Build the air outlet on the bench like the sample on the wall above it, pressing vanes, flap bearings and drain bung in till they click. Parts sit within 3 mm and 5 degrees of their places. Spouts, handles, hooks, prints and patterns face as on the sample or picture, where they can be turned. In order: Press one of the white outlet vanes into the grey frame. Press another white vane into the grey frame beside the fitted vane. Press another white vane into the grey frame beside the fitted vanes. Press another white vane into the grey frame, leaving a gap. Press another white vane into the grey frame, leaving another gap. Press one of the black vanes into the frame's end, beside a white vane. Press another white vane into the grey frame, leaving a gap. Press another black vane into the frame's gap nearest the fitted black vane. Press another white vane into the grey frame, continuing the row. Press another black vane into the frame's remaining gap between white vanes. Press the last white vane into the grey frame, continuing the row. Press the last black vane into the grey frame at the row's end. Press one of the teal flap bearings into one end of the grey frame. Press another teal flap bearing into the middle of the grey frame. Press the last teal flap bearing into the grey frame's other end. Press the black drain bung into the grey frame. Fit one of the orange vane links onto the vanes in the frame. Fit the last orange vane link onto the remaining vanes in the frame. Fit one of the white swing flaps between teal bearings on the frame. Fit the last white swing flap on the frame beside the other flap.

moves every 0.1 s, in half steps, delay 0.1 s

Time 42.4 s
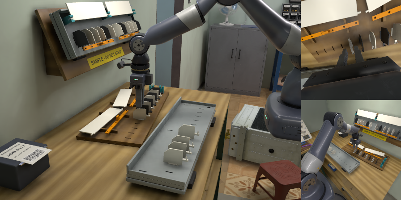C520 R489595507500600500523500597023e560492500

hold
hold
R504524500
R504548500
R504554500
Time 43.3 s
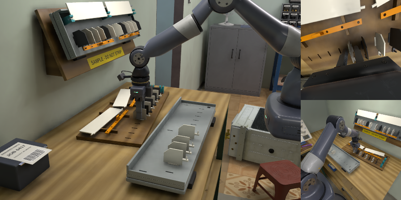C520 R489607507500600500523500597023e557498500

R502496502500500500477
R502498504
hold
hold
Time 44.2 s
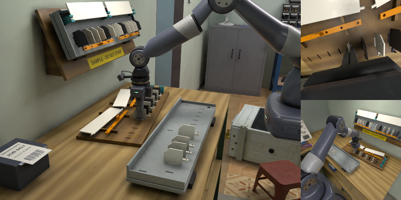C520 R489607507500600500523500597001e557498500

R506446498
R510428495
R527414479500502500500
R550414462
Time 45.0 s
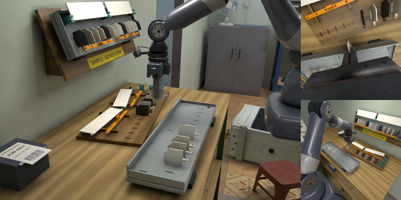C520 R509581491499600500528500596001e577472491

R598504423500510498500
R596516427498508500500
R581538440498504500500
R562554453
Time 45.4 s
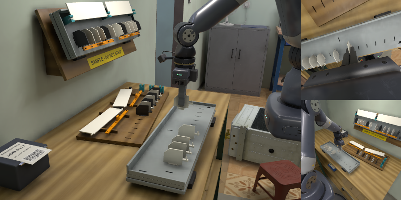C520 R529586475500600500534500594001e587466484

R535558474
R514550491
R504530500
R502508502500502500500
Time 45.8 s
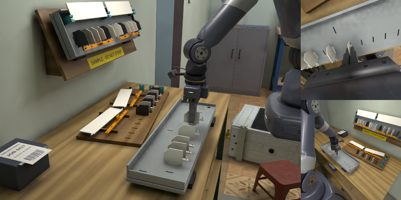C520 R533596471500600500534500594001e583469481

hold
hold
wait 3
R500500502
hold
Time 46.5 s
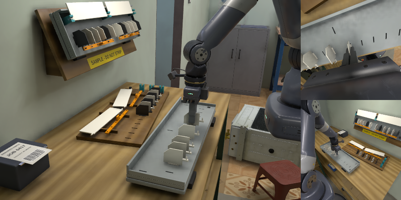C520 R533596471500600500534500594001e582470481

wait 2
R502500502
R502506502500498500500
R502510502
R502510502
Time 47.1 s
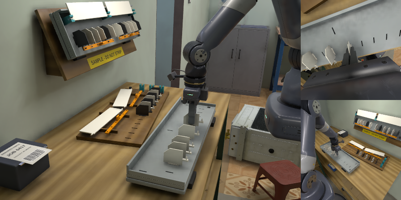C520 R533598472500600500534500594001e581470481

R502510502
R502510502
R502510502
R502510502
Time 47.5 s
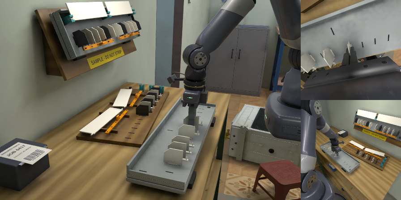C520 R533600472500600500534500594001e580472481

R502510502
R502514502
R502520502
R502522502
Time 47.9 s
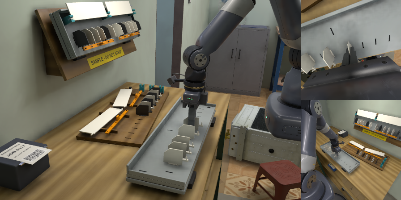C520 R533600472500600500534500594001e579472481

R502528502
R500500502500500500500
hold
hold
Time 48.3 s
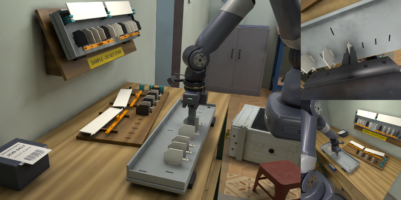C520 R533600472500600500534500594001e579472481

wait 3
R502498502
R502496502
hold
hold
R502496502500500500522
R502498502
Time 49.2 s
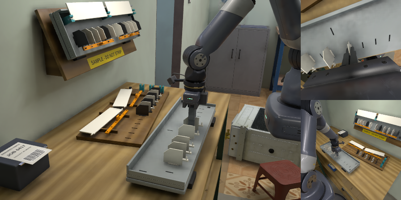C520 R533600472500600500534500594002e580472481

R502498502
R502494500
R502472500
R498450504
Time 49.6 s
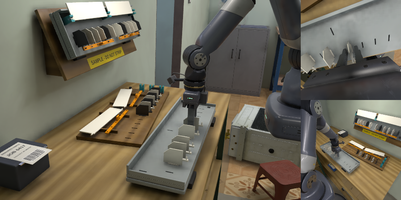C520 R533599472500600500534500594023e581470481

R481436523
R462436544
R439456567500498500500
R422480584500494500500
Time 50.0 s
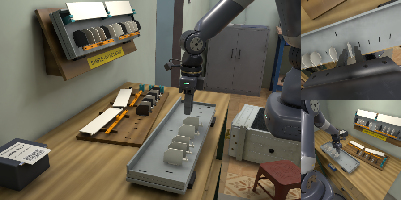C520 R527586478500600500533500594023e585467487

R415494594500492500500
R413498596500490500500
R413502594500490500500
R417508590502492502500
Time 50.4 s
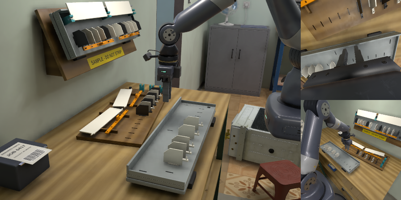C520 R508585498501600499527500596023e573476496

R424520582502494502500
R436532569
R460542546500498502500
R481546523
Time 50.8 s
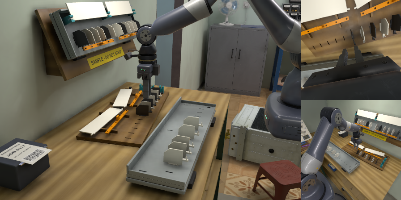C520 R494589514501600500524500597023e565486503

R494528506
R500508502
hold
hold
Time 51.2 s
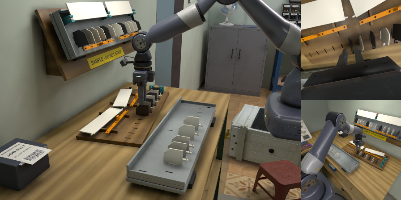C520 R491595517500600500523500597023e561491505

hold
hold
R502498498
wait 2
R504498500
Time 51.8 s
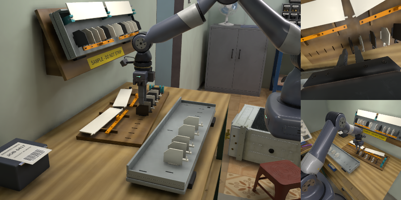C520 R491595517500600500523500597023e562491505

hold
R502498500
R502512500
R504536500
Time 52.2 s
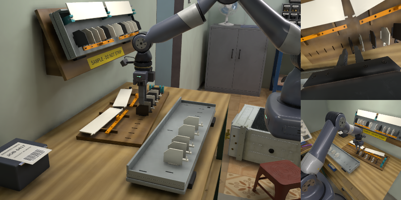C520 R491596516500600500523500597023e561491505

R504552502
R502550502
R504536500
hold
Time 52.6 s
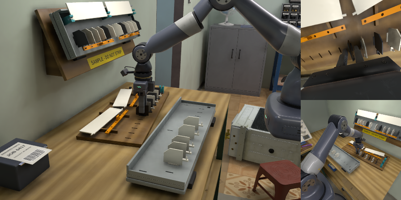C520 R491607517500600500523500597023e558497505

hold
hold
hold
R500498500500500500477
hold
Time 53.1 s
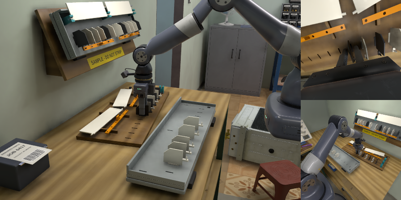C520 R492607516500600500523500597023e558497505

hold
hold
hold
hold
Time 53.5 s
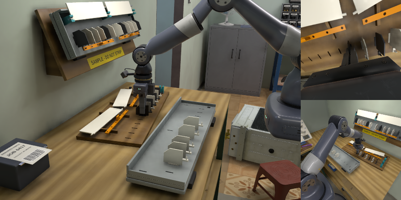C520 R491607516500600500523500597001e558497505

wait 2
R502486500
R502468500
R502446498
R504430490
